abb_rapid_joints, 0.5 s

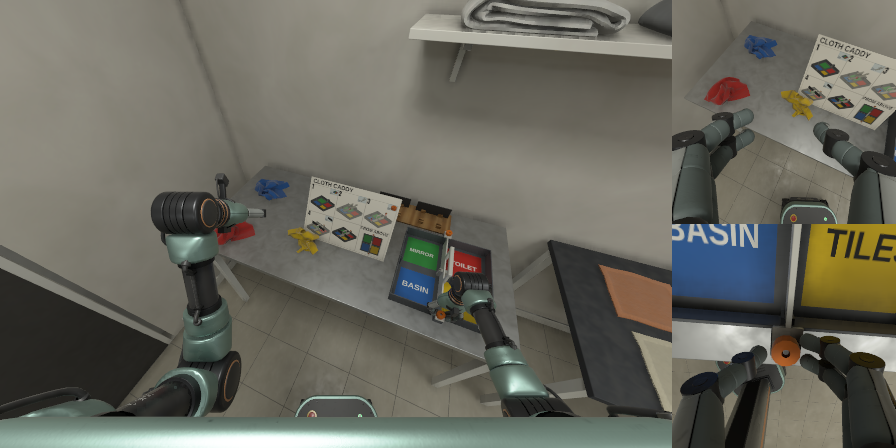R joints 2 20 78 20 -81 101, 420 -379 878, 0 0 -100, -26 -97 0, 32, tips 0 -26 146, 12 24 146, -12 24 147. L joints 16 0 132 0 -104 90, 545 238 1271, 69 0 -72, 0 -100 0, 59, tips 0 39 146, 12 -38 147, -12 -38 147. Torso joints 941. Base. Head 0 49. Camera 132 -1 1700, 66 0 -75, 0 -100 0
T_ROB_R: MoveAbsJ [2.4,19.7,78.1,19.8,-81.1,100.8], vmax, fine, tool0;
T_ROB_R: g_MoveTo 32.3;
T_ROB_R: Set_thumb [0.0,-25.7,145.6];
T_ROB_R: Set_index [11.5,23.7,146.5];
T_ROB_R: Set_middle [-11.5,23.8,146.6];
T_ROB_L: MoveAbsJ [15.9,0.4,131.9,0.4,-103.9,90.2], vmax, fine, tool0;
T_ROB_L: g_MoveTo 59.4;
T_ROB_L: Set_thumb [0.0,38.7,145.8];
T_ROB_L: Set_index [11.5,-37.9,146.7];
T_ROB_L: Set_middle [-11.5,-37.9,146.7];
Set_torso [940.8];
Set_base [0.0,0.0,0.0];
Set_head [0.0,48.6];

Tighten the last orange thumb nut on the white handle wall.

T_ROB_R: MoveAbsJ [2.4,19.7,78.0,19.7,-81.2,100.3], vmax, fine, tool0;
T_ROB_R: g_MoveTo 21.8;
T_ROB_R: Set_thumb [0.0,-20.7,145.6];
T_ROB_R: Set_index [11.5,18.7,146.5];
T_ROB_R: Set_middle [-11.5,18.8,146.6];
T_ROB_L: g_MoveTo 60.1;
T_ROB_L: Set_thumb [0.0,38.2,145.8];
T_ROB_L: Set_index [11.5,-38.2,146.7];
T_ROB_L: Set_middle [-11.5,-38.2,146.7];
Set_base [0.1,0.0,0.0];
